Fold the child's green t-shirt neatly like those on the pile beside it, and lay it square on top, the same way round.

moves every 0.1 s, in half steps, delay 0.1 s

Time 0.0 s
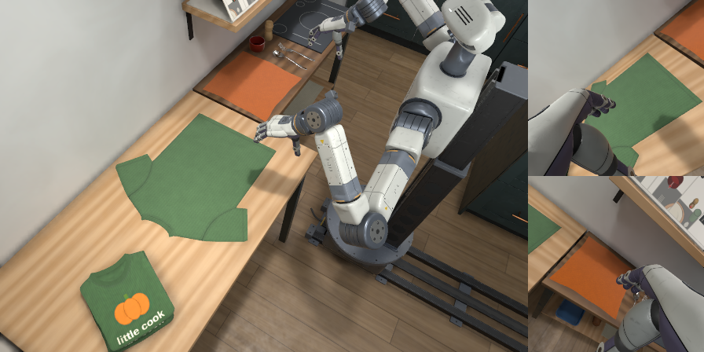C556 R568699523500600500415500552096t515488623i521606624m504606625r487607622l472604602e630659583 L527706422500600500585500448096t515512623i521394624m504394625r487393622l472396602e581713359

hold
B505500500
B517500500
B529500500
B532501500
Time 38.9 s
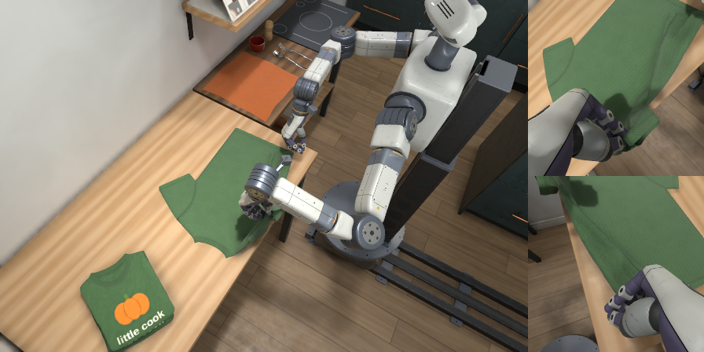C556 R553761461549583473414540469000t513543623i522550626m504551626r488551622l472553609e591713555 L520744387543588479563455437000t513461625i522451625m504450626r488453622l472451609e584724362

hold
hold
hold
R494492503503502504500 L488500504
R489484508505506505500t501496500i500504501m500503500r500505501l500504501 L479500510e489474496
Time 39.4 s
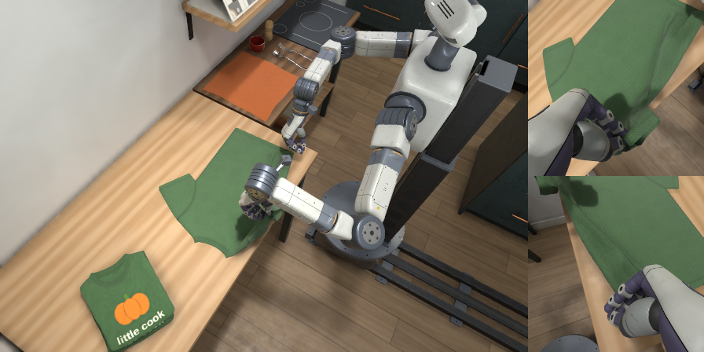C556 R553760461548583473414540469000t513543623i522550625m504551626r488551622l472553609e591713555 L519744387543588479563455437000t513461625i522451625m504450626r488453622l472451609e583724362

R486478511508508509500t501484501i502515502m500517502r500511500l499515502 L470500515e485462494
R484476513508510509500t501474502i502526502m500524500r500521500l500524500 L466502516e481464497
R482472515508510511500t501476501i500521500r500523500l500518499 L463502518e474468502
R479470518510510511500i498514499m500511499r500515500l502510499 L461506521e472468505
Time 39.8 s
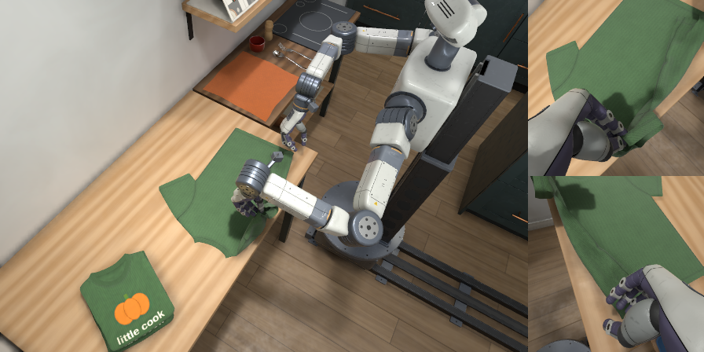C556 R549755464541588474409536477037t514521625i524573627m504573626r487571622l472574610e590707556 L513744391543588479563454437000t513461625i522451625m504450626r488453622l472451609e579716362

R477468518510512512500i498505498m500505499r500507499l501506499 L457508521e470460505
R475470518512514512500 L455512522
R471470519512514512500t501500500i499500499 L453518524
R469470519513512514500 L453522524
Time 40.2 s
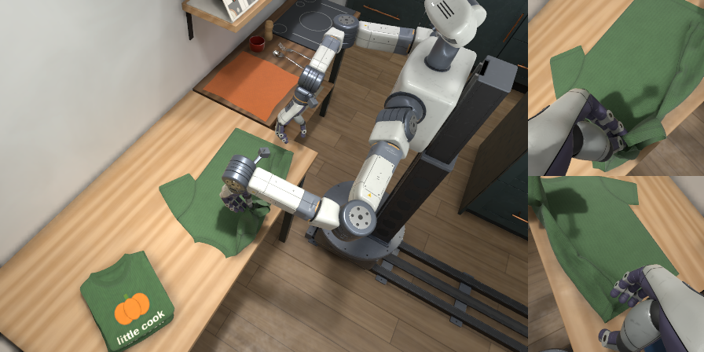C556 R544749468531593479405529488047t515515624i522578625m504578625r487578621l472580609e590700556 L503747395543588479562454437000t513461625i522451625m504450626r488453622l472451609e572707363

R467472522513514514500 L453528524
R465476522513514514500 L455530522
R463480522513514514500 L459534519
R463482522513514514500 L463538518
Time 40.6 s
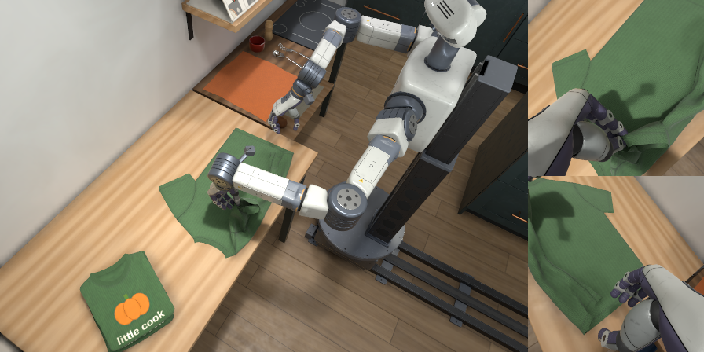C556 R537744472521596484402521499047t515516624i521577625m504578625r487578621l472580609e589695555 L495752400543588479562454437000t513461625i522451625m504450626r488453622l472451609e566699366

R463486522513514514500 L466542518
R463486520513512514500 L470542515
R465488520512512512500 L474542513
R467490520510512511500 L477542510
